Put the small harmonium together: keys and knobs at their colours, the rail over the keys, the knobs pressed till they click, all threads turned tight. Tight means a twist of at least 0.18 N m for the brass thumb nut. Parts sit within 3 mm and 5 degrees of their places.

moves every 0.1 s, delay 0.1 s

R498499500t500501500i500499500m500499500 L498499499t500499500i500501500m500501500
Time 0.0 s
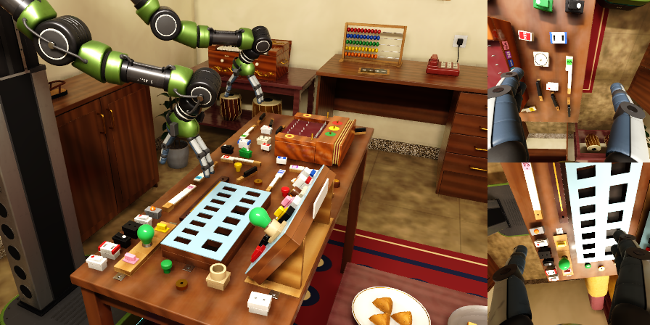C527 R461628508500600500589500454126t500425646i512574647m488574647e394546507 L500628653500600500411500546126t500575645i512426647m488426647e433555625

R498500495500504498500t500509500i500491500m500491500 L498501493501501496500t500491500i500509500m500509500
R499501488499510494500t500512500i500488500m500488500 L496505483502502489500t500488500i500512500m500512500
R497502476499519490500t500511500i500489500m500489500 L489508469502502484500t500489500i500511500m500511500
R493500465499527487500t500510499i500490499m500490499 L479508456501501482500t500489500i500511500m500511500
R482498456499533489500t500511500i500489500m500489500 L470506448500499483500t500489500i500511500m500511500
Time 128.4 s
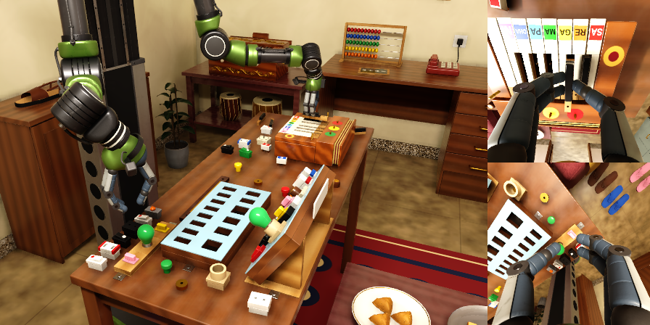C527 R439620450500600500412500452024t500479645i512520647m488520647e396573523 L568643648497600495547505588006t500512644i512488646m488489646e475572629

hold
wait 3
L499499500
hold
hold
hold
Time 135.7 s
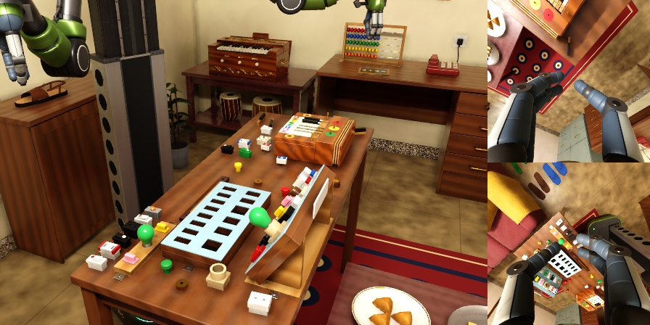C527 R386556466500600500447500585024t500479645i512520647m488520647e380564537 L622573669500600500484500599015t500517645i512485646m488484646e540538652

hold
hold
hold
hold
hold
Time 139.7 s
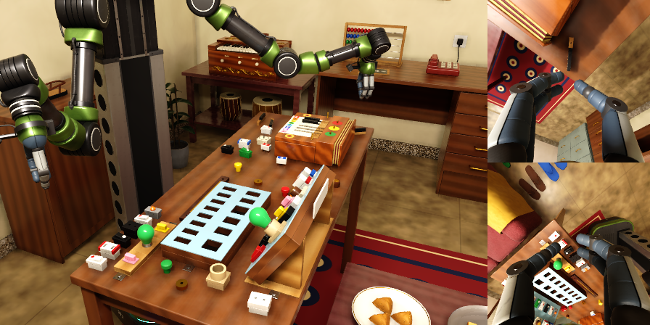C527 R386616465500600500447499585024t500479645i512520647m488520647e380623539 L622632668500600501484499599015t500517645i512485646m488484646e540596652

R499512500e500515496 L499511501e501515500
hold
hold
hold
L498508500t500504500i500496500m500496500
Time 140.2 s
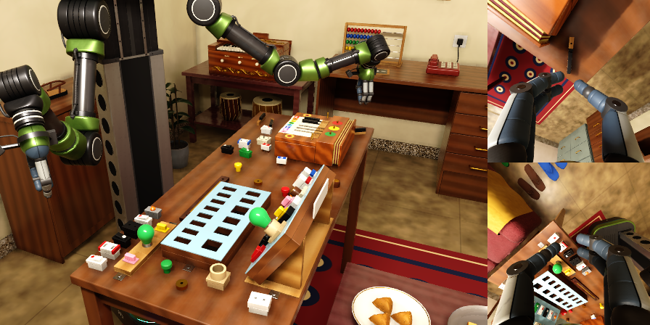C527 R386621465500600500447500585024t500479645i512520647m488520647e380629537 L622637668500600501484499599015t500517645i512485646m488484646e541602652

L498517500
L498529500
L499536501
L499540502
L498539502
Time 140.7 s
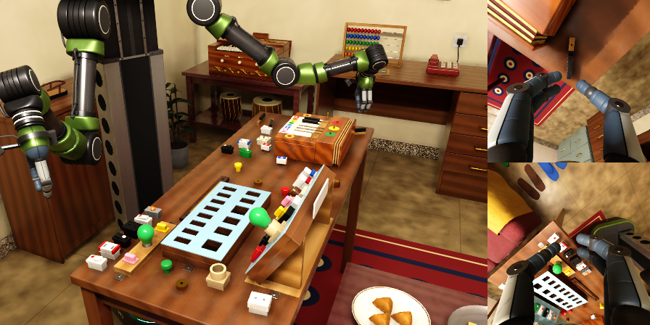C527 R386621465500600500447500585024t500479645i512520647m488520647e380629537 L622647668500600500484499599023t500521645i512481646m488481646e539604652

L498533501
L498525500
L499514500
L499507500
hold
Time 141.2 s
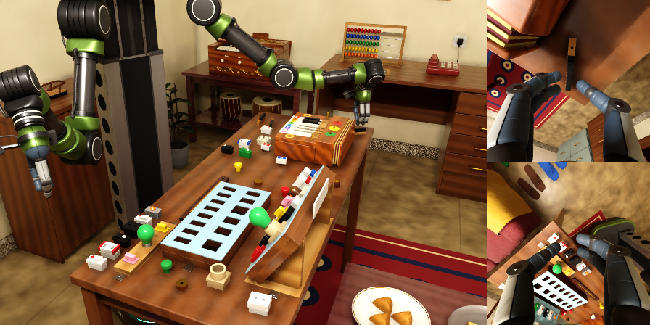C527 R386621465500600500447500585024t500479645i512520647m488520647e380629537 L621659669500600500484499599023t500521645i512481646m488480646e538606652

hold
L498499501499499500500
hold
L499499501
hold
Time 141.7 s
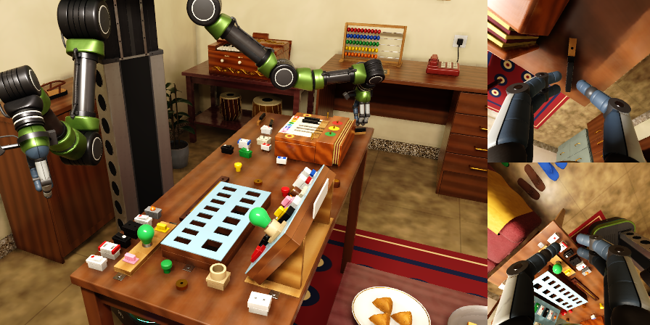C527 R386621465500600500447500585024t500479645i512520647m488520647e380629537 L621660669500600500484500599023t500521645i512481646m488480646e538606653

hold
L499499500
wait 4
L498499500
hold
hold
hold
L499508501
